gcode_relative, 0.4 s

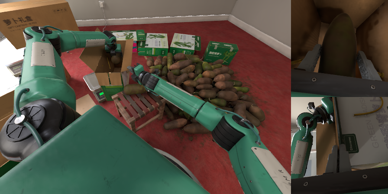R 505 484 405, 17 98 -13, 13 -16 -98, 2. L 638 763 326, 39 31 -87, 64 -77 1, 71. Camera 109 47 838, 50 40 -77, 62 -78 0

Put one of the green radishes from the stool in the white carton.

T1 G91 G1 X0.0 Y0.0 Z0.0 A0.0 B0.0 C0.0 S0.0
T2 G91 G1 X3.7 Y2.9 Z-91.1 A0.0 B0.0 C0.0 S60.9
